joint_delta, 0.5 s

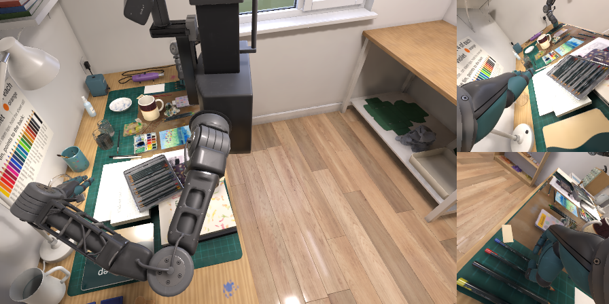R joints 48 94 -83 72 128 -77 -137, 275 -667 772, 3 -15 -99, -20 97 -15, 5, tips 17 32 106, 18 62 108, 6 43 74, -10 41 66. L joints 28 73 -15 111 105 -81 -41, 450 331 991, -1 0 -100, -35 94 0, 30, tips 56 -104 74, 27 -143 97, 4 -154 102, -18 -145 98. Torso joints 367. Base. Camera -42 733 1678, 4 -67 -75, -100 -1 -5

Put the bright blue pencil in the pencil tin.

R493487493487506511491501t500500500i500499500m500500500r500500500 L500500500500500500500501t500500500i500500500m500500499r500500500 B500500500
